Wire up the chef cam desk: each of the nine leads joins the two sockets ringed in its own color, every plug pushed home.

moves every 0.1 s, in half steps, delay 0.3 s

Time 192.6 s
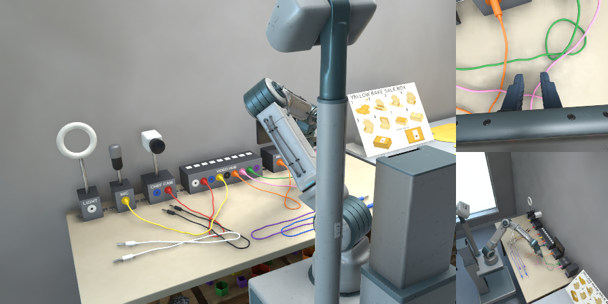C521 R560649603504593536599491513022e518562511

R430498389486524504500e450500402
R430498391486522504500e451506400
R428498391486522504500
R428498389486522504500
R427498387487522506500e467518394
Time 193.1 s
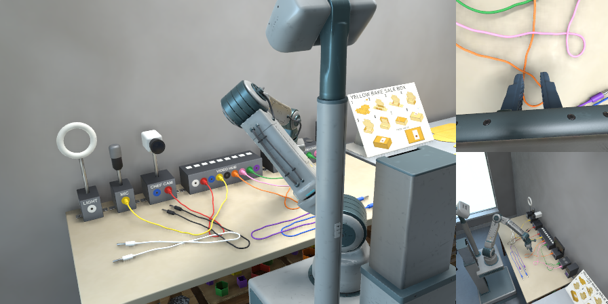C521 R544649577507597525600494496022e505560485

R429498387489524506500
R430498389489524506500
R431498387487522506500
R433496386487520508500e496532387
R437496386491520507500e504536386
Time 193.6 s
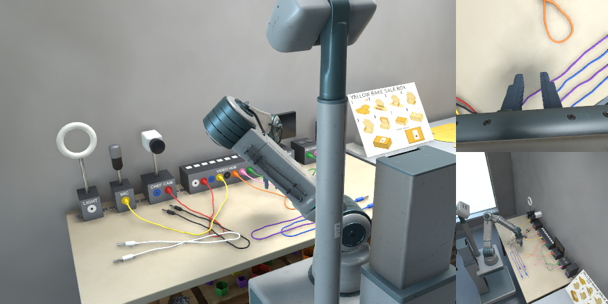C521 R524648544506599512596497474022e497565456

R446498391493516505500e514534389
R458502401495512505500e520532402
R469512426494506503500e516530427
R479522449e509524452
R488526475498502500500
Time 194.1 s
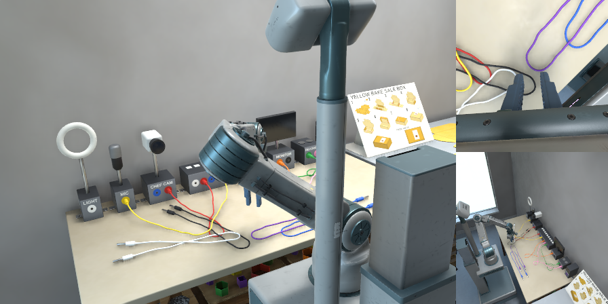C521 R510648518502600505592500460022e499573427

R495520491
R498512500
hold
hold
hold
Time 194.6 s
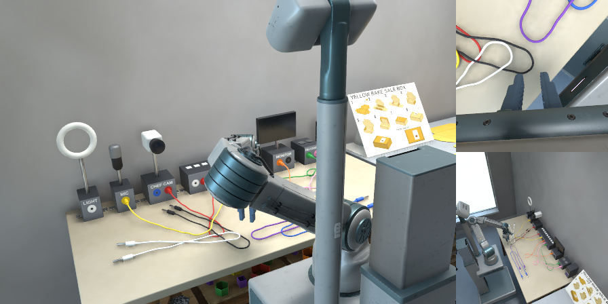C521 R507653509502600503591500458022e500577421

Re512484502
Re535456507
Re551438515
Re557434520
Re558438524
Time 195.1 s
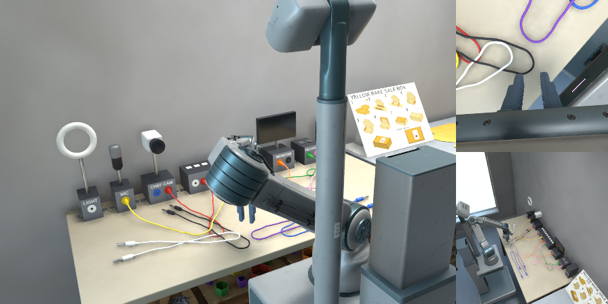C521 R507653509502600503591500458022e503573422

R502500500e558442526
Re557446530
Re555450533
Re556454537
Re554458539
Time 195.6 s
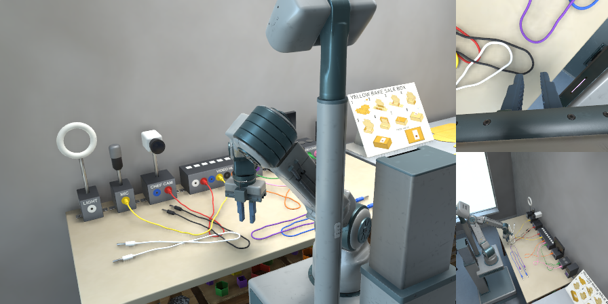C521 R507653509502600503591500458022e518557428

R500500500e550464537
R500506500502502500500e528480524
R500514500504502497500e503498506
R500524500513504494500e479518477
R502532502523508489500
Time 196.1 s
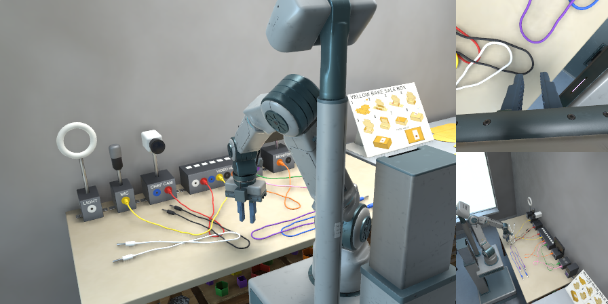C521 R507654509502600503591500458022e531547437

R504540499530512484500
R504548501534512481500e441568428
R502550502532510483500e451562442
R502548502526508486500e456556458
R502540500515506492500
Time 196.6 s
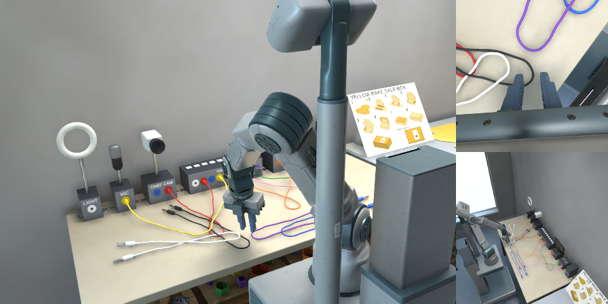C521 R507665509516595526587499450022e520558425

R502532500
R502524502
R500516500
R500508498
hold
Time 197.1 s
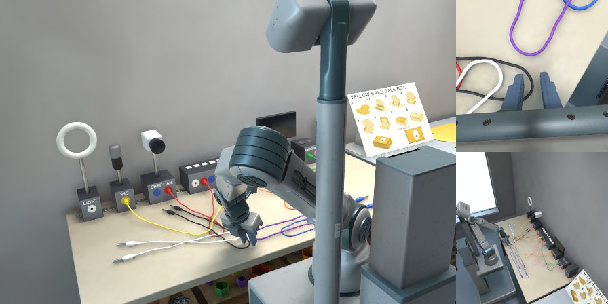C521 R508674509522591535585500447022e511567420

hold
R500502498500500500478
hold
hold
hold
hold
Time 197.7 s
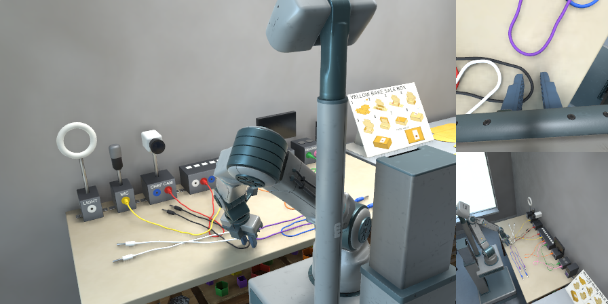C521 R508674509522591535585500447022e511567420

hold
hold
hold
Re504488512
Re512470531
R500502502e518460544
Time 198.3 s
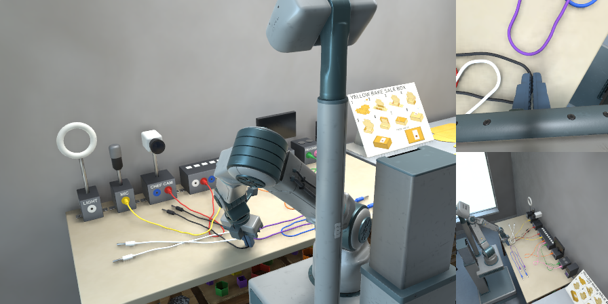C521 R508674509522591535585500447003e511567420

Re521458548
Re521462548
Re519466546
R500504500e519468546
Re519470546
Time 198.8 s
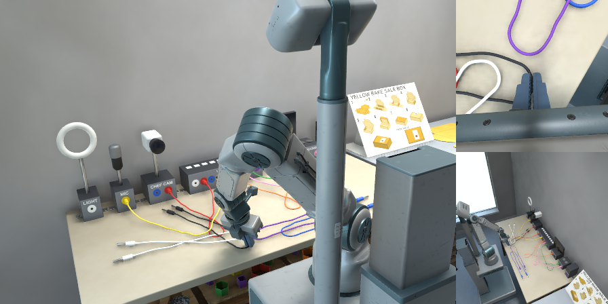C521 R508674509522591535585500447003e515558429

Re516474544
Re516476544
Re516478544
Re516480544
Re514482542
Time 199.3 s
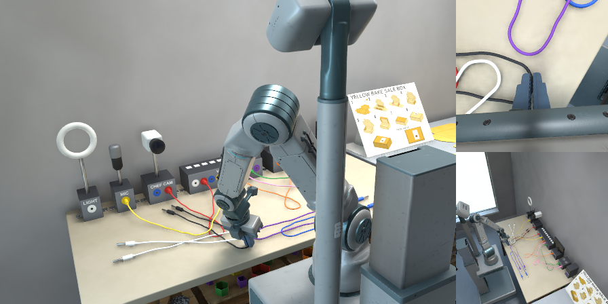C521 R508674509522591535585500447003e520551440

Re514484542
Re512486543
R502504502e512488543
Re512488541
Re512490539
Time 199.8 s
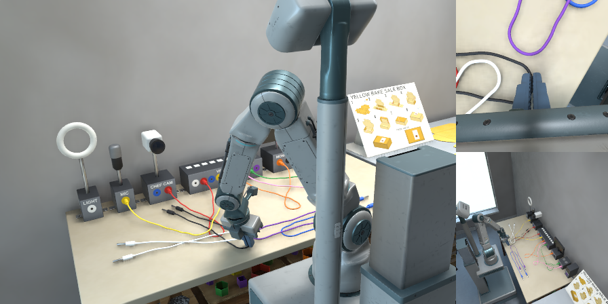C521 R508674509521591535585500448003e525547450

Re512492539
Re511494537
Re509496535
Re507496535
Re507496533
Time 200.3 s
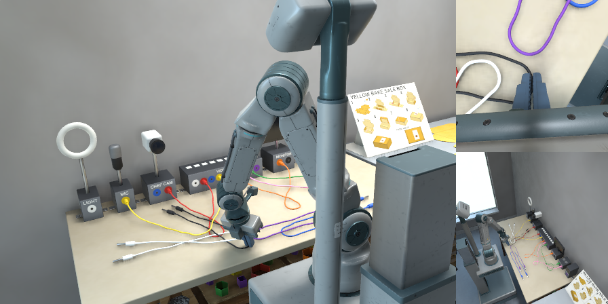C521 R508674509521591535585501448003e529544460

Re506498531
R502498502
R502484500
R502462500
R502436500
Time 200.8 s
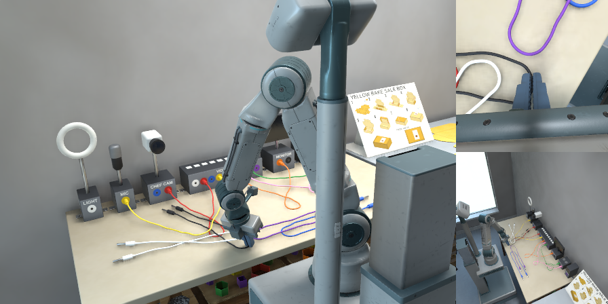C521 R508673509521591535585501448003e532542468

R500414502498496498500
R496392503498488498500
R495380507498476500500
R491376509498464500500
R489376510498458500500
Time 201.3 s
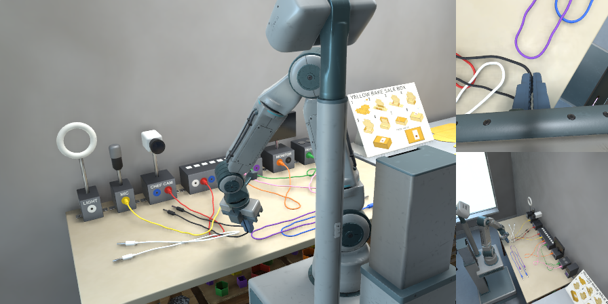C521 R507655509520592535587500451003e553537468

R486378512500456500500
R482378515500454500500
R478378517498454500500
R476378518498456498500
R477380520498456498500
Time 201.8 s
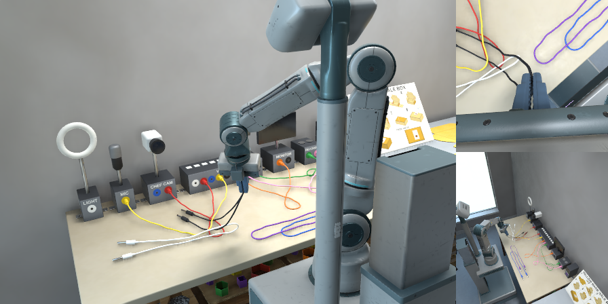C521 R504622512505592538599500486003e581538469

R475380520498454500500
R475380522498454500500
R475380522498454500500
R473382520498456498500e478496515
R473384520500456498500e466494515
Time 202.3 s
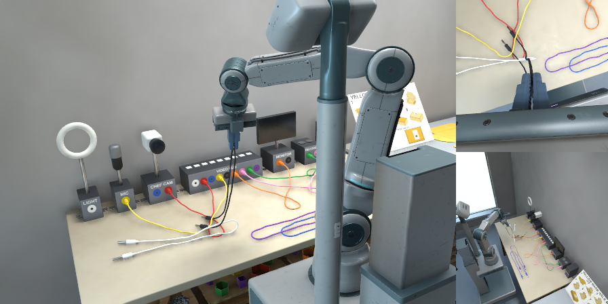C521 R497587517489593534595500531003e588539471

R473386520500458500500e455492510
R476394518500466500500
R480410515500476500500
R484430512500486500500
R487448510500494500500
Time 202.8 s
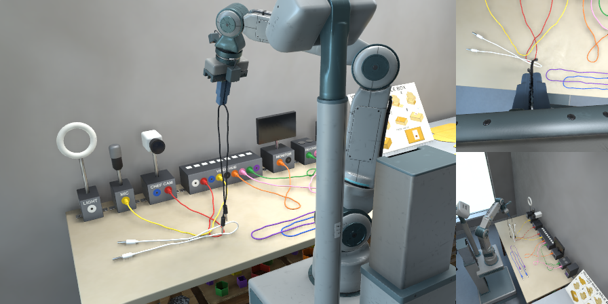C521 R491560522479594527579500561003e579538474

R491468507
R494486503
hold
hold
hold
